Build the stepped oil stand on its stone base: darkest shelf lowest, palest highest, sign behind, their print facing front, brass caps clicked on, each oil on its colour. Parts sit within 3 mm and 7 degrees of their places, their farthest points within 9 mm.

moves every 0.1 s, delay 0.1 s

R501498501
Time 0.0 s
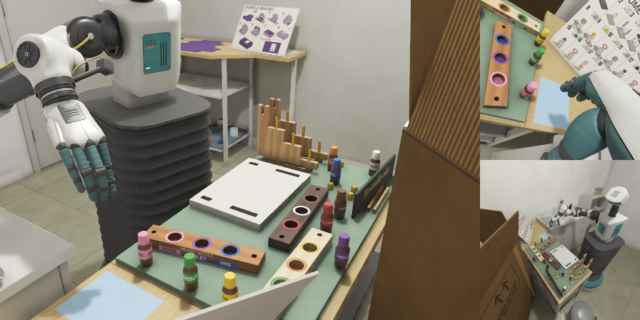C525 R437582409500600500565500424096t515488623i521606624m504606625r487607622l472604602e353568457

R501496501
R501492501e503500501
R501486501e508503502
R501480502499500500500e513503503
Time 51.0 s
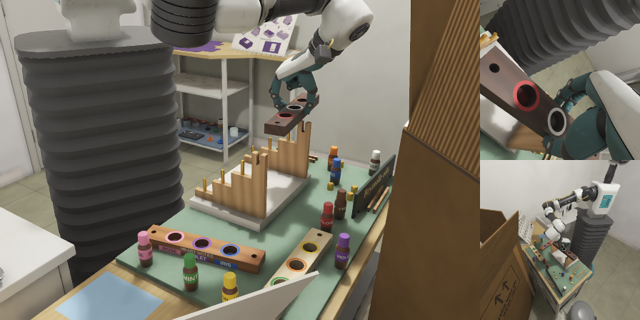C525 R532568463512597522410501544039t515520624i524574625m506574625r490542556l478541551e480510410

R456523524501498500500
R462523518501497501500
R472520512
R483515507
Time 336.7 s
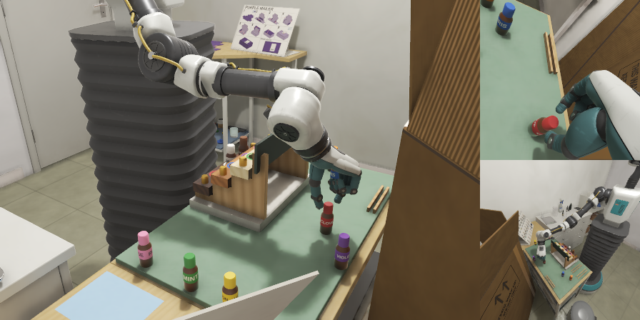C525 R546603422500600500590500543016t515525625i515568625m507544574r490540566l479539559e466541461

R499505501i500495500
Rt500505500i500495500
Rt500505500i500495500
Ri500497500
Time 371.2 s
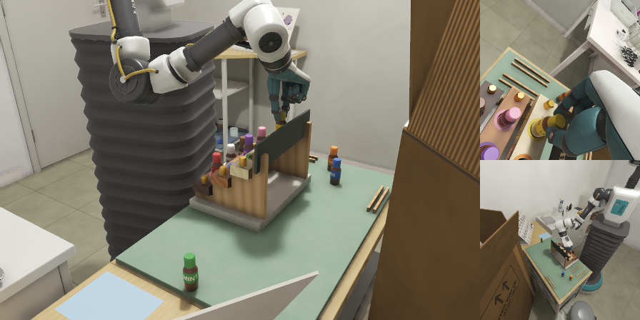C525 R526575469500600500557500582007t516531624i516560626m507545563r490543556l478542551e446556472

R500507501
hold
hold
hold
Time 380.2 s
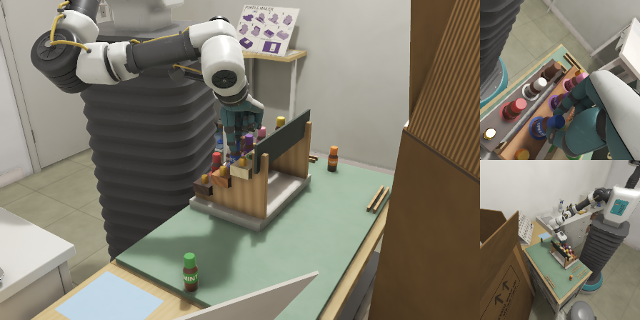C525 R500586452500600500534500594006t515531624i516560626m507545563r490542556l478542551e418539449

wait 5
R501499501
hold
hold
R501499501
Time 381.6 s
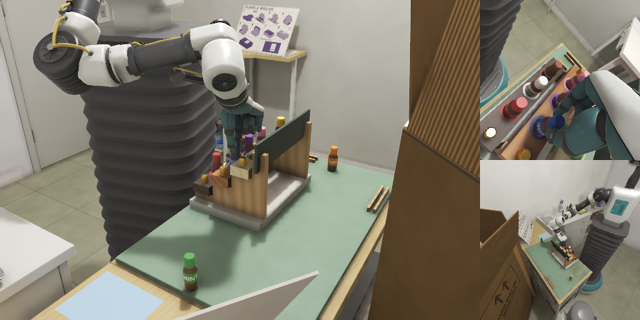C525 R500587452500600500534500594007t515531624i516560626m507545563r490542556l478542551e419540449

Rt500496500i500504500
Rt500494500i499508500m500500502r500499502l500499501
Rt500494500i499508500m500498504r500499504
Rt500498500i499505500m500497506l501498505
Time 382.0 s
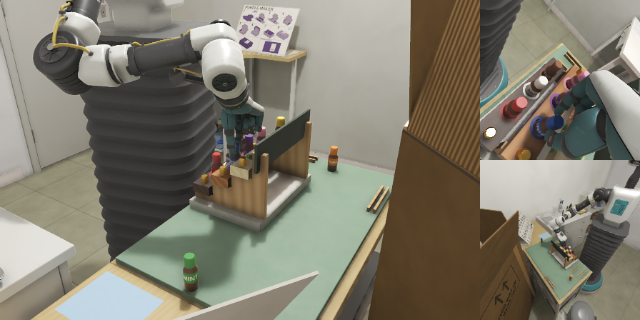C525 R500587452500600500534500594015t515526625i516566626m507545564r490541557l478541552e419540449

Rm500500505r500499506l500500504
R500494501m500500506l500499503
R500483499500501500500t500501500i500499500r500500504l500500502
R497476489500505500500r500500502
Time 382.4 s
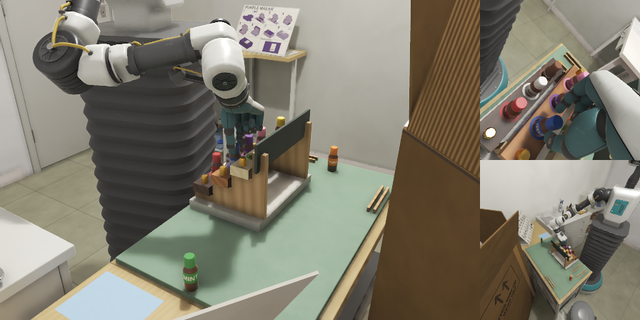C525 R500586452500600500534500594017t515525624i515569626m507543571r490540563l478540556e419540449

R492476470500510500500m500500502r500500502l501500502
R488482454500515500500
R487488444500518500500
R487494442500520500500m499500501l500500501
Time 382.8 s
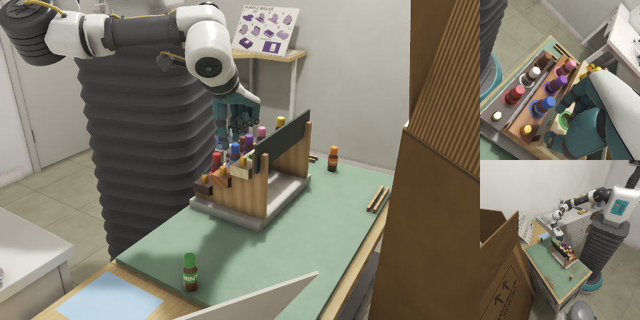C525 R496578439500600500547500588016t515525624i515568626m507543573r490540566l478540558e413523437

R488499443500521500500
R488504445500521500500
R488508446500521500500
R487511448500521500500l501499501
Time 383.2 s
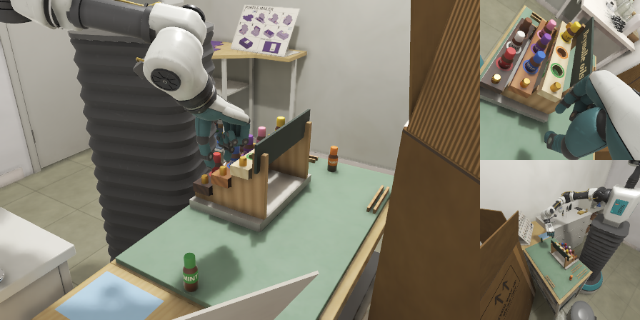C525 R491578416500600500570500572016t515525624i515568626m506543574r490540566l478540559e409504430

R487515451500521500500
R486518454499521500500
R486521457499521500500
R487524461499521500500
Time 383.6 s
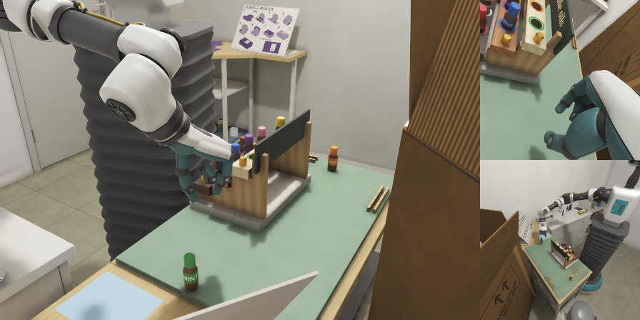C525 R487584399500600501585499552016t515525624i515568626m506543574r490540566l479539560e410507431

R487528466500521500500
R489528474499519501500
R493524484499514501500
R497516493499509500500
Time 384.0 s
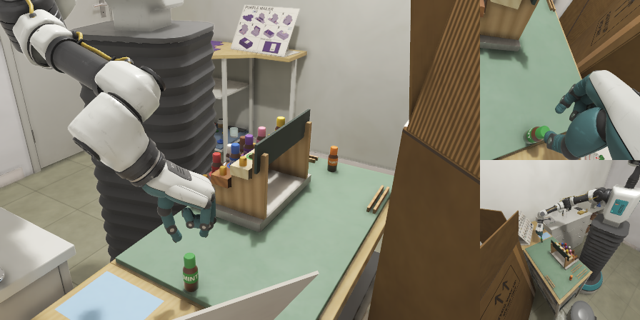C525 R481596384500600500597500524016t515525624i515568626m506543574r490540566l479539560e413517434

R499507499
R500501501499502500500
hold
hold
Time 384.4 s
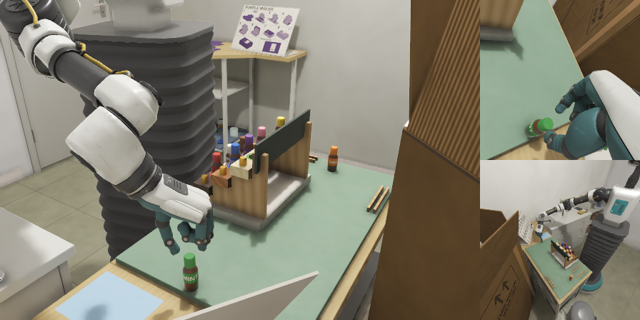C525 R480599382500600500598500518016t515525624i515568626m506543574r490540566l479539560e414520436

hold
hold
R499497502
R499496502
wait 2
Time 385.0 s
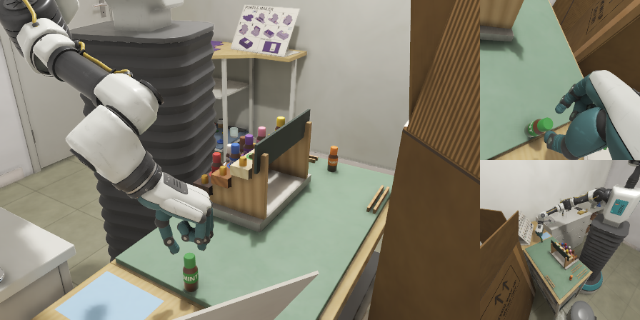C525 R480599382500600500598500518016t515525624i515568626m506543574r490540566l479539560e414520436

hold
R501505503
R501512503
R500516503
R500514502t500505500i500494500
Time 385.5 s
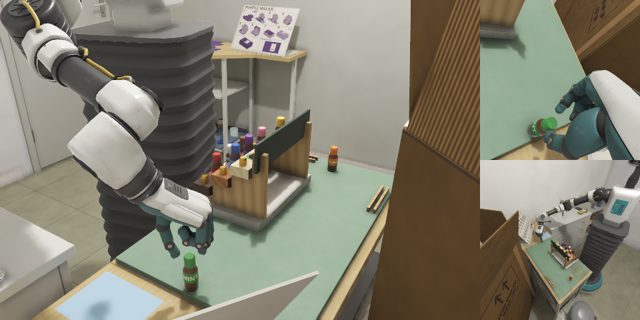C525 R480602383500600500598500518016t515525624i515568626m506543574r490540566l479539560e415522436

R500510502
R501506502t500505500i500494500
Rt499505500i500493500
Ri500494500
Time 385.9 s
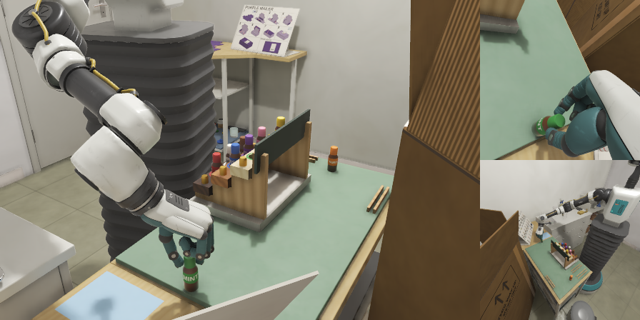C525 R481607383500600500598500518008t516530625i515563626m506543574r490540566l479539560e418526438

Rt500501499i500497499
Rt501506498i501494497m500500499r500500499l500500499
Rt502510497i502490496m501500497r500500497l500500497
Rt501513496i502489496l501500497
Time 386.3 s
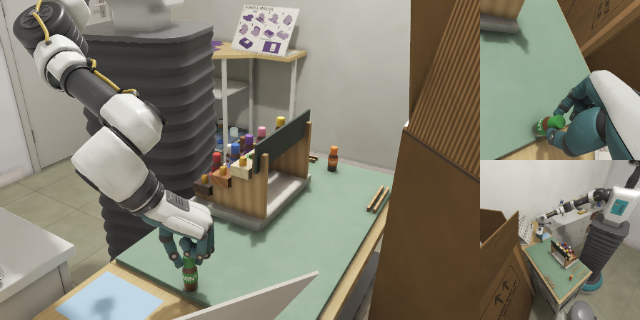C525 R481607383500600500598500518007t515530624i515560626m506543574r490540566l479539560e418526438

R500498502m500500497r500500497
R500492502500499500500m500500497r500500497l501501497
R500481502500497500500t501511497m500500497
R502468505500492500500m500500497r500500497
